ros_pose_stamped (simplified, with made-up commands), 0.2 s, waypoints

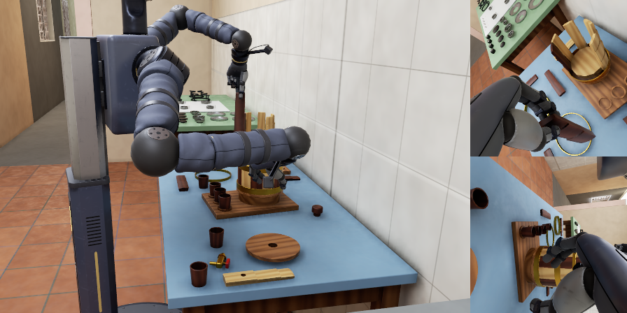R 322 -352 190, 52 39 -76, -50 86 10, 54, tips 15 12 124, 24 81 125, 6 81 126, -10 40 66, -22 39 59. L 488 200 344, -7 -10 -99, -33 -94 12, 5, tips 14 -37 125, 24 -57 126, 6 -58 125, -10 -42 56, -22 -42 51. Base. Camera -213 -1278 559, 40 87 -27, 91 -41 2
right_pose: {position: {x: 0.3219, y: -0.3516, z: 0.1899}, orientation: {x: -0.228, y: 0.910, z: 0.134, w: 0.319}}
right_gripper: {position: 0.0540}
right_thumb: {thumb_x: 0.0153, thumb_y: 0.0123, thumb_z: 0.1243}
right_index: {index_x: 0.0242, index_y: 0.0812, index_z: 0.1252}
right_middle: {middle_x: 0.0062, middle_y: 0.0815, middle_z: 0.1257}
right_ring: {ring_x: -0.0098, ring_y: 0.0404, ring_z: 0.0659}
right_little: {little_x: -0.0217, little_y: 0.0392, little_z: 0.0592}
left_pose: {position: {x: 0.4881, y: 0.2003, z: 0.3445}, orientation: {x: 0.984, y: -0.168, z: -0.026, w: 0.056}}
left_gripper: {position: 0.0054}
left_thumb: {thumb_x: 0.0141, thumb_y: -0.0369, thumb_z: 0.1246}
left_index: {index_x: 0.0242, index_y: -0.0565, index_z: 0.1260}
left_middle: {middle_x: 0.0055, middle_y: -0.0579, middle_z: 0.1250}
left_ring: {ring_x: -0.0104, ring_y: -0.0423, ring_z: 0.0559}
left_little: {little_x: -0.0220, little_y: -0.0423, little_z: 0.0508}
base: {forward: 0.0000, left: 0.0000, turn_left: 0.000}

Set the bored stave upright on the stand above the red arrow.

right_pose: {position: {x: 0.2907, y: -0.3918, z: 0.1622}, orientation: {x: -0.158, y: 0.955, z: 0.094, w: 0.231}}
right_thumb: {thumb_x: 0.0153, thumb_y: 0.0127, thumb_z: 0.1244}
right_index: {index_x: 0.0241, index_y: 0.0806, index_z: 0.1252}
right_middle: {middle_x: 0.0066, middle_y: 0.0814, middle_z: 0.1257}
right_ring: {ring_x: -0.0099, ring_y: 0.0405, ring_z: 0.0657}
right_little: {little_x: -0.0215, little_y: 0.0392, little_z: 0.0593}
left_pose: {position: {x: 0.5261, y: 0.2302, z: 0.3268}, orientation: {x: 0.988, y: -0.151, z: -0.014, w: 0.037}}
left_gripper: {position: 0.0000}
left_thumb: {thumb_x: 0.0178, thumb_y: -0.0601, thumb_z: 0.1159}
left_index: {index_x: 0.0208, index_y: -0.0430, index_z: 0.1204}
left_middle: {middle_x: 0.0056, middle_y: -0.0487, middle_z: 0.1205}
left_ring: {ring_x: -0.0106, ring_y: -0.0426, ring_z: 0.0558}
left_little: {little_x: -0.0214, little_y: -0.0418, little_z: 0.0511}
